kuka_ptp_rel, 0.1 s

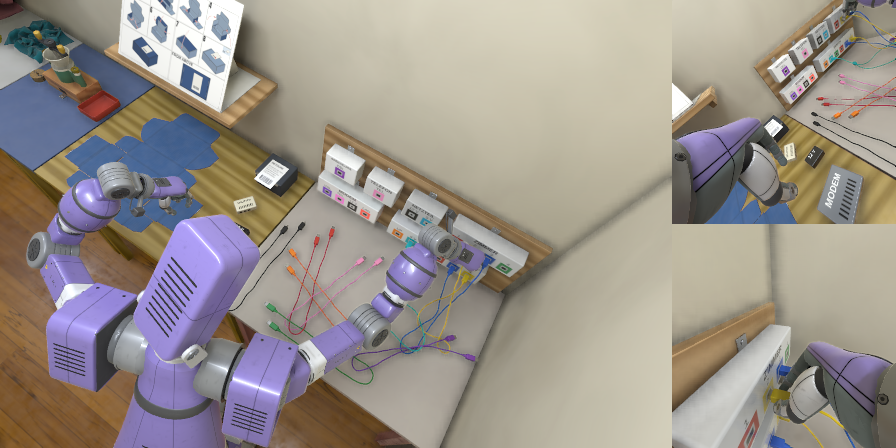R joints 86 38 3 65 -15 -89 84, 601 -631 236, 51 -20 -84, -29 -96 5, 5, tips 14 34 124, 15 62 127, 7 45 63, -10 43 56. L joints 84 59 -22 122 82 -94 15, 458 219 263, 0 -1 -100, -82 57 -1, 15, tips 15 -25 124, 15 -68 125, 6 -43 75, -10 -40 67. Torso joints 387. Base. Camera -33 -281 1251, 51 5 -86, 27 -96 10

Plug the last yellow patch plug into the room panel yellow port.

R: PTP_REL {A1 -2.43, A2 0.01, A3 1.46, A4 2.94, A5 0.29, A6 0.37, A7 1.45}
R: GRIP(6.2)
L: GRIP(15.7)
